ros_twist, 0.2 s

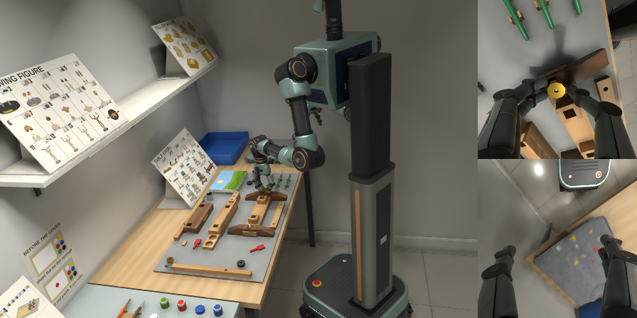R 433 -238 162, 0 0 -100, 0 100 0, 126, tips 0 -75 146, 12 74 147, -12 74 147. L 274 277 66, 0 0 -100, -99 -12 0, 29, tips 0 24 145, 12 -23 147, -12 -22 146. Base. Camera -980 1276 992, 74 -52 -42, -62 -77 -15

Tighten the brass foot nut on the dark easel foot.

right_twist: {linear: {x: 0.000, y: 0.000, z: 0.000}, angular: {x: 0.00, y: 0.00, z: 0.00}}
right_gripper: {position: 0.126}
right_thumb: {thumb_x: 0.000, thumb_y: 0.000, thumb_z: 0.000}
right_index: {index_x: 0.000, index_y: 0.000, index_z: 0.000}
right_middle: {middle_x: 0.000, middle_y: 0.000, middle_z: 0.000}
left_twist: {linear: {x: 0.001, y: -0.005, z: -0.004}, angular: {x: 0.00, y: 0.01, z: 2.08}}
left_gripper: {position: 0.029}
left_thumb: {thumb_x: 0.000, thumb_y: 0.000, thumb_z: 0.000}
left_index: {index_x: 0.000, index_y: 0.000, index_z: 0.000}
left_middle: {middle_x: 0.000, middle_y: 0.000, middle_z: 0.000}
cmd_vel: {linear: {x: 0.000, y: 0.000}, angular: {z: 0.00}}
